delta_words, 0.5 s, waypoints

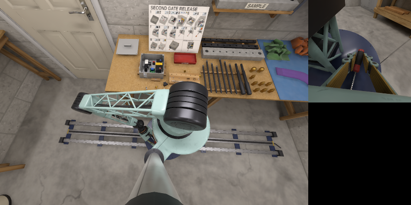R 34 1255 6, 54 65 -54, -70 0 -71, 30. Base. Head -45 69. Camera 1557, 0 93 36, 100 0 0

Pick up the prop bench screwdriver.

R up 33 tipaway 0 close 9 B500500500
